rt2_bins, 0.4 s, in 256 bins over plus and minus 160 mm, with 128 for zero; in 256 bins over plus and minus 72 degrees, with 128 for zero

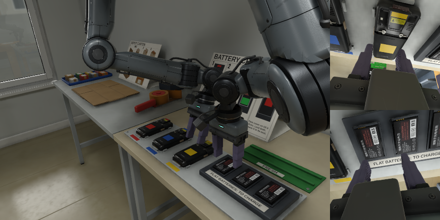R 194 -113 81, 2 0 -100, 18 -98 0, 60. L 190 55 64, -37 -7 -93, 18 -98 0, 46. Base. Camera -183 -577 489, 36 85 -40, 90 -42 -8

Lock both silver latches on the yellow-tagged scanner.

0 138 111 152 130 122 126 0 117 172 168 132 108 127 0 128 128 128
